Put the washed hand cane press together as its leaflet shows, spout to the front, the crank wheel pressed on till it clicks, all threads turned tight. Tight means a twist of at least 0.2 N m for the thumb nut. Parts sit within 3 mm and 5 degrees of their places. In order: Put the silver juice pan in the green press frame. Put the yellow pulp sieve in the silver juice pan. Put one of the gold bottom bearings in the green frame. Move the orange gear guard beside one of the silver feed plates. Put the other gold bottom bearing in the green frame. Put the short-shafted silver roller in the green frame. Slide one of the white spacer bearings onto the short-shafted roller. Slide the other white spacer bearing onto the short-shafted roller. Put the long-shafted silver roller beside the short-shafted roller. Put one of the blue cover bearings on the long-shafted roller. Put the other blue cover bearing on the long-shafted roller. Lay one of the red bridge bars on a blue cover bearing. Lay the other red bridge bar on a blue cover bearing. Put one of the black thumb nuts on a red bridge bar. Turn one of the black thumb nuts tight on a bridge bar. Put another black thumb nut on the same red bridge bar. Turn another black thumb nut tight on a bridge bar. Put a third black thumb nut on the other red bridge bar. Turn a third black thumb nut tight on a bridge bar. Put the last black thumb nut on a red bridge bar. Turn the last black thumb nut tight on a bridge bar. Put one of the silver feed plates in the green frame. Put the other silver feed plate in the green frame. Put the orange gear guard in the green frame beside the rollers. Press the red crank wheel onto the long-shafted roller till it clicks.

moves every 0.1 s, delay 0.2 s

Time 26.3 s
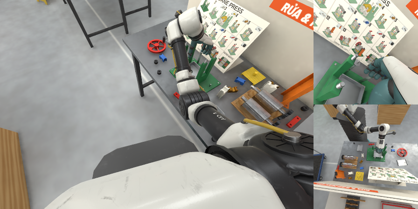C563 R554622388500600498587501549069t515505624i521589626m504589625r488590621l473590609e536609305

hold
hold
R499499499
Rt500497500i500503500m500493498r500498500
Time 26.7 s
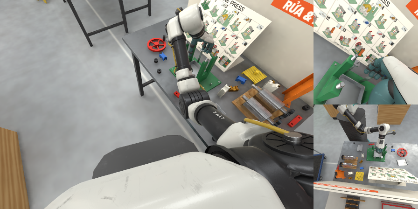C563 R554621388500600498587501549069t515505624i521589626m504589625r488590621l473590609e536608305

Rt500492501i498509500m500474489r500480496l501492502
Rt500487500i496514499m501461471r501461479l504466497
Rt500486499i495513498m502463459r502455456l507449474
Rm502479464r502470452l505459453
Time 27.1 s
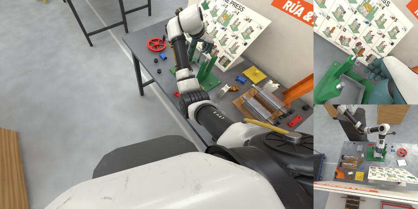C563 R554621388500600498587501549070t515499625i520595626m504573619r488579620l474585610e536608305

Rr501489466l502483455
Rl500499476
Rm500500495r500500495l500503493
R500495499t500512501i500494501l500501497
